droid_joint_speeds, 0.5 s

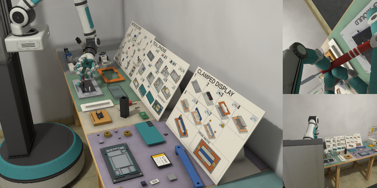R joints 12 44 125 -78 61 62, 383 -287 99, -25 -82 -51, 96 -16 -21, 7, tips 0 -12 131, 90 -29 145, 7 8 131, -7 8 132, -90 -29 145. Torso joints 680. Base. Camera 464 -1791 747, 14 88 -46, 99 -16 -1

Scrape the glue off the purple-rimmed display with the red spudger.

[-0.16, -0.07, 0.09, 0.14, 0.02, 0.04, 1.00, 0.000, 0.000, 0.000, 0.000, 0.000, 0.000, 0.000, 0.000, 0.000, 0.000, 0.000, 0.000, 0.000, 0.000, 0.000, 0.000, 0.000, 0.000, 0.000]
